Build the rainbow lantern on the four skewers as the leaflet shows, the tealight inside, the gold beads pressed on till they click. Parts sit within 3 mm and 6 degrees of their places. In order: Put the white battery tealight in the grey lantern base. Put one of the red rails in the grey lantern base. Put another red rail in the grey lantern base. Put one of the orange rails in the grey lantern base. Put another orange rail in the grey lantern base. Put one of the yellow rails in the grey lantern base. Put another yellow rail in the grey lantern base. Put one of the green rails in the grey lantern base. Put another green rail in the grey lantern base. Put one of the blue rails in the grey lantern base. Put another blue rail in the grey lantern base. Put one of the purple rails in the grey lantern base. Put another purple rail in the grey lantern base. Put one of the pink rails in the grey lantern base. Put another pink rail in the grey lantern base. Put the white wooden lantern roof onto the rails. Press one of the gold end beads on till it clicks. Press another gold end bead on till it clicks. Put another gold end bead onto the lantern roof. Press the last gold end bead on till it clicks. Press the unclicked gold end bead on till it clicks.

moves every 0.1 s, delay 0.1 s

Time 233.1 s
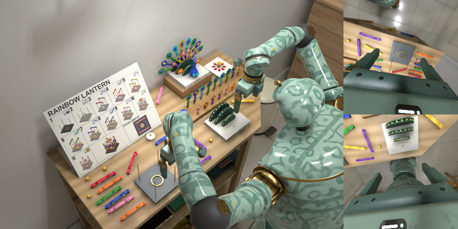C550 R578744471500600500572500570110e631699518 L510749404500600501429500430110e528693334

hold
B501503501
B504512503
R499500499 L499500499 B509525506
B513536509
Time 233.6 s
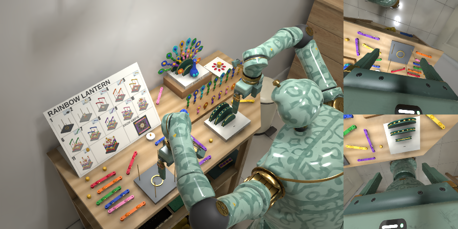C550 R575744470500600500571500570110e629699517 L507749402499600500429500429110e526692333

B516545512
R500499499 B518552513
B519556514
L500500499 B520557515
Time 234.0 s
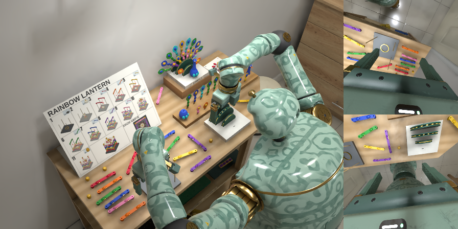C550 R551744457500600500569500573110e606699508 L486749388500600501432500427110e510692320

B520556514
B518551513
B515545511
B512536509
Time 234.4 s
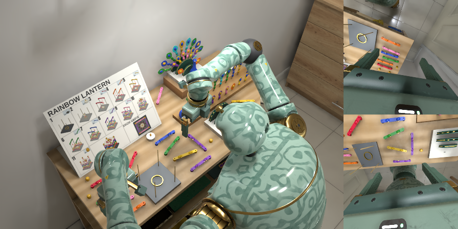C550 R525745442501600500566499576110e578699495 L463749370500600501435500424110e490693303

B509524507
B505512504
hold
hold
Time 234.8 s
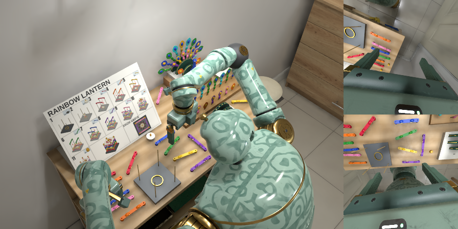C550 R516745436501600500564499577110e564699488 L455749363500600501436501423110e481693295

hold
hold
hold
hold
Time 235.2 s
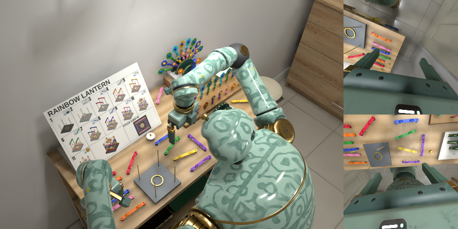C550 R516744437500600500564500577110e564699488 L455749363500600501436500423110e481692295

hold
R501497499 L501497499
R502490499e503490497 L502490499e504489499
R502481498501500501500e507481494 L502482499e510474501
R502475498e508477493 L502475498501500501500e515465504
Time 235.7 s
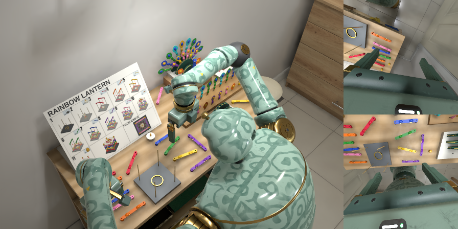C550 R516741436500600500564499577110e565698488 L456746363500600501436500423110e482691295

R502475499e508477492 L501473499e510471502
R500477500e508477493 L500476500e504476501
R499480500e506479494 L500480500e507472504
R500479500e506479494 L501480500e507472504
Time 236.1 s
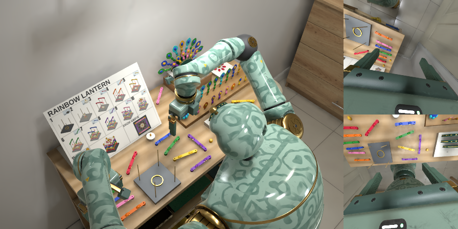C550 R517730436500600501564499577110e569687484 L456735363499600501436501423110e486677296

R501480500e506479494 L501480500e506473504
R500481500e506479494 L499481500e505474505
R499484501e505482495 L499484501500500500500e502476505
R499491501499500499500e503487497 L499490501499500500500e498482504
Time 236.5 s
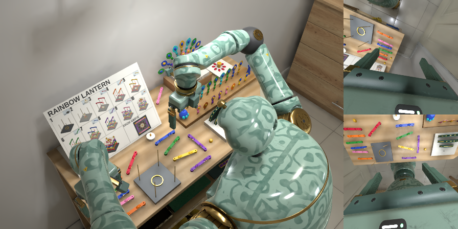C550 R517722436500600501564499577110e571678481 L456727363499600501436500423110e489665298

R499498501 L499497501e498492502
Le499499500
hold
hold
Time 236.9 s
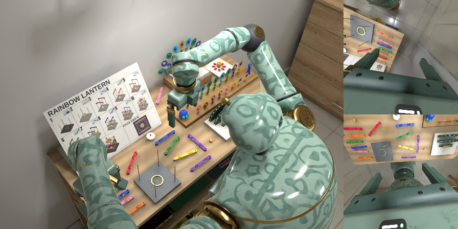C550 R516721437501600500564499577110e572674481 L455726363500600500436500423110e488660299

hold
hold
L499499498501500500500
L496499493503500500500
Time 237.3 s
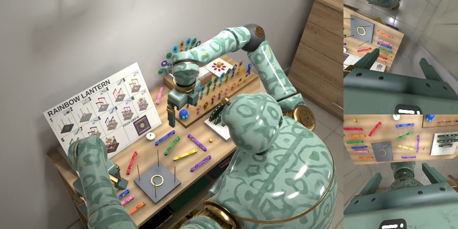C550 R516721437501600500564500577110e572674481 L455725363499600501436500423110e488660299

L492499488504500500500
L488500485506501501500
L486501482507501501500
L484504480509502501500e500525472
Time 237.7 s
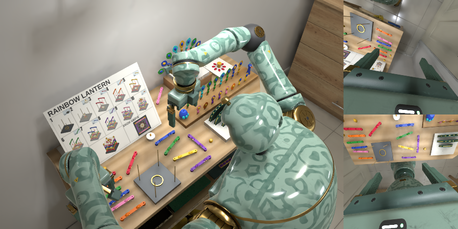C550 R516721437501600500564500577110e572674481 L451725358499600508436506424110e488665292

L484509480510503501500e499533470
L484515482511505501500
L484520488511507501500
L486524496511510502500e488552481
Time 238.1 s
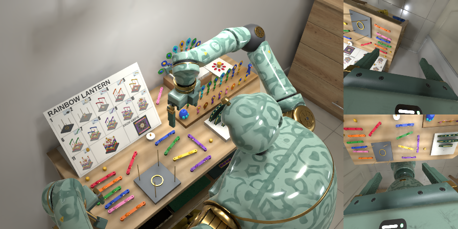C550 R516721437501600500564500577110e572674481 L444731349499597525431517430110e487681279

L489528507512513502500e483558488
L492530520512516502500e477560500
L495530532510519504500e474557510
L500529541508523505500e471553521
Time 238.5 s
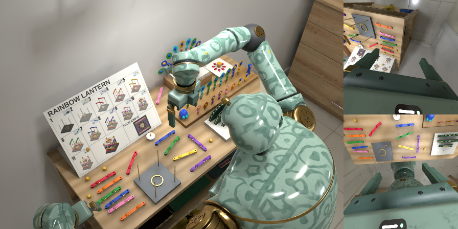C550 R516721436500600500564500577110e572674481 L439743355504591542417526450110e480705274

L507529544505528505500e471544530
L513527542500532505500e471531537
L517524541497534507500e472521542
L518519539496535509500e475511543
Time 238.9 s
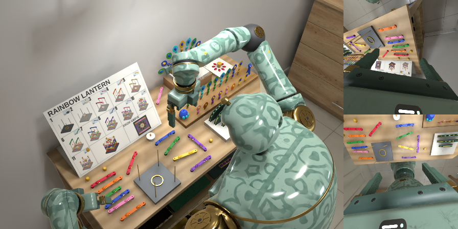C550 R516721437501600500564499577110e572674481 L442756374516590541402521493110e467725287

L517514537495535510500e477502544
L514510533493534511500e480496543
L512506528492531512500e483489543
L509502523492528512500e487485539
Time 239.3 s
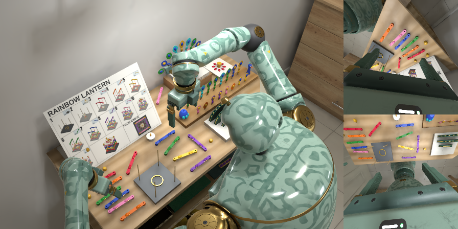C550 R516721437501600500564499577110e572674481 L449763390519596522410508543110e456727306

L506500518492525512500e491484533
L503499514493522511500e494484528
L501497511494517510500e496485523
L500497508495512508500e498487518
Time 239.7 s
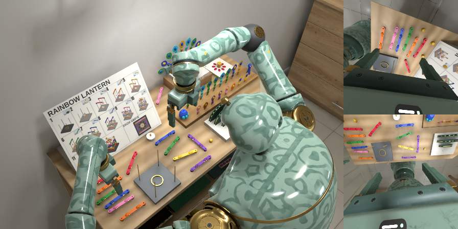C550 R516721437501600500564499577110e572674481 L451763398507600506431501573110e452720322

L500497504496509505500e499490512
L500498502498505503500
hold
hold
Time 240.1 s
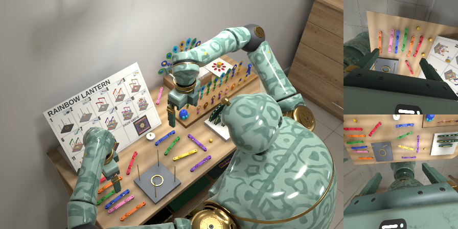C550 R516721437501600500564499577110e572674481 L451762399500600500440500580110e451716327

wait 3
L501499499
hold
hold
R500501501 L500501501
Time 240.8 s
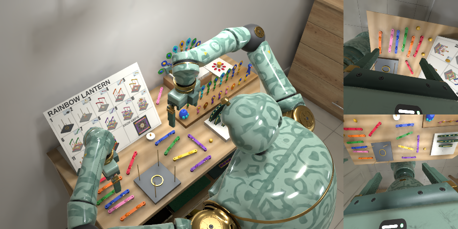C550 R516721437501600500564500577110e572674481 L451762399500600500440500580110e451716327

R494509506500503500500 L493506508
R488519512500506500460 L486513516499500500460
R482529518500508500460 L479520524499500500460
R479535522500509501464 L476523528500500500460
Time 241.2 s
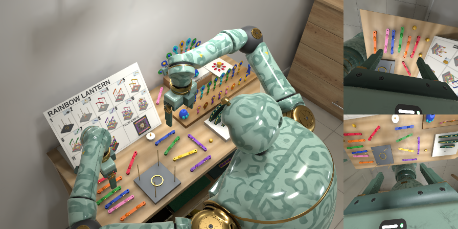C550 R512727440501600500569499573083e570677482 L447766404500600499440501580077e451718331

R477537523500510501500 L478523526501500500474
R477537523500510501500 L482521521
R478537523501510501500 L487519514
R478537523501510500500 L492516508
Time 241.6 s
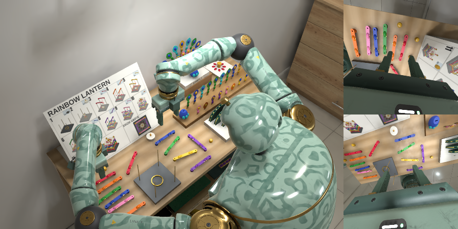C550 R502743451500600500579500561063e566687485 L438776415501600499440501580044e452724343

R477537523500510500500 L497510504
R477537523500510501500 L499506501
R478536523500510501500
R478535521500509501500
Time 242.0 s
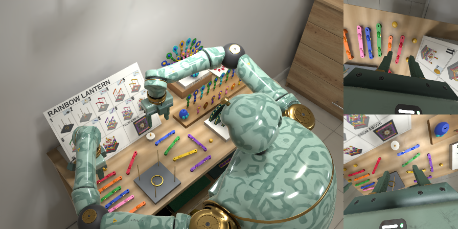C550 R492760461501600500587500549063e560697485 L436781416501600500440501580044e453728346

R481533518501508501500
R485528515501507501500
R490523510500505501500
R495518506
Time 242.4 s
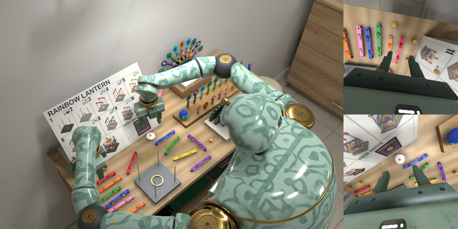C550 R485774469501600500592500538063e554707483 L436780416500600500440500580044e453728346

R498511502
R499505500
R500501499
hold
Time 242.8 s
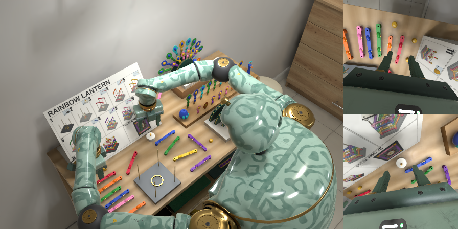C550 R484779470500600500593500537063e553711483 L436780416500600500440500580044e453728346

hold
hold
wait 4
R502511499500501500489
R503522499
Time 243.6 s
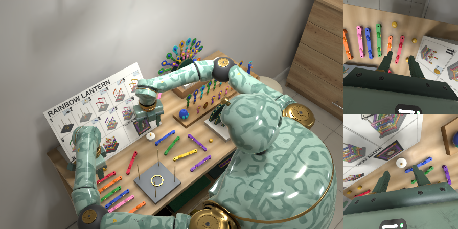C550 R484779470500600500593500537063e553711483 L436780416500600500440500580044e453728346

R502524499
R501521499
R501520499
R501519500
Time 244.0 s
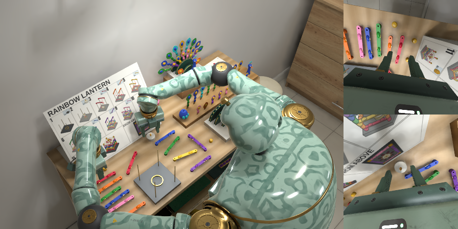C550 R484790469500600500593500537052e553716483 L436780416500600500440500580044e453728346

R500513500
R500506500
hold
R501500500
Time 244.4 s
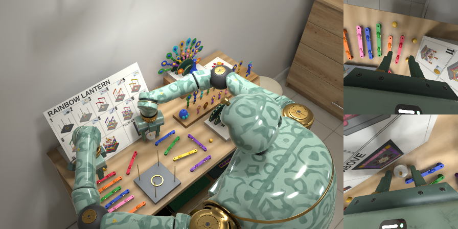C550 R484795469500600500593500537052e552720482 L436780416500600500440500580044e453728346

R501500500501500500482
hold
hold
hold
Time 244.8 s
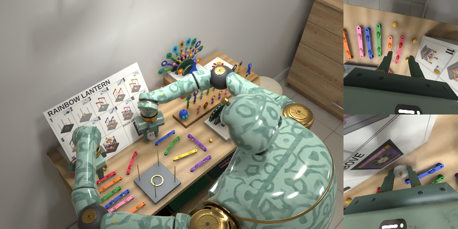C550 R484795469500600501593500537036e552720482 L436780416500600500440500580044e453728346

hold
R500499500500500500496
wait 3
R501484499
R501469497
R502459489499502500500
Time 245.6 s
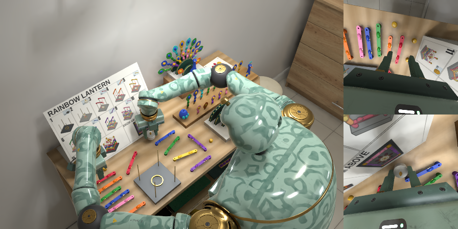C550 R484788469500600501593500537036e553716483 L436780416500600500440500580044e453728346

R504456479499505500500
R505457470500507500500
R506461465500507500500
R506462462500508499500
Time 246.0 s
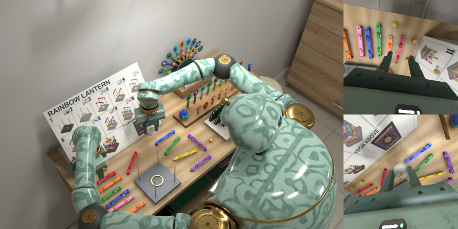C550 R486772459499600500596501529036e553707482 L436780416500600500440500580044e453728346

R506463461500509499500e495482489
R507467459499509500500
R508473457499509500500
R508483452500510500500
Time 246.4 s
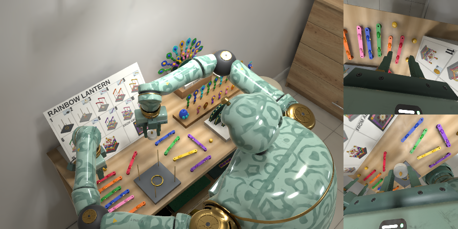C550 R489757442499600500599501516036e551699478 L436780416500600500440500580044e453728346

R507494450500511500500
R507501454499510500500
R506505461499509500500
R505509472499506500500
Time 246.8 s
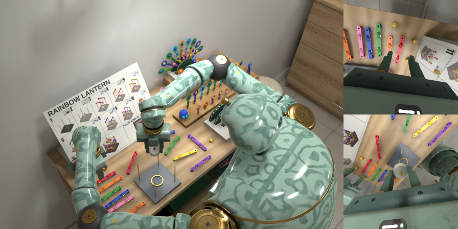C550 R491755421499600500600501500036e546697470 L436780416500600500440500580044e453728346

R503512482500504500500
R502510492
R501506498
hold
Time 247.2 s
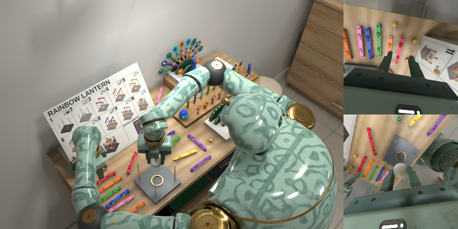C550 R492759415500600501600500495036e542699466 L436780416500600500440500580044e453728346

R500500500
hold
hold
R501501500
R501505501
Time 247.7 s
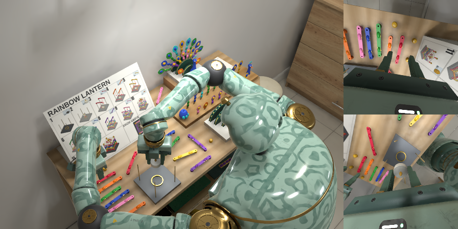C550 R492759415500600500600500495036e542700466 L436780416500600500440500580044e453728346

R501516501
R501528500
R500538499
R500544500
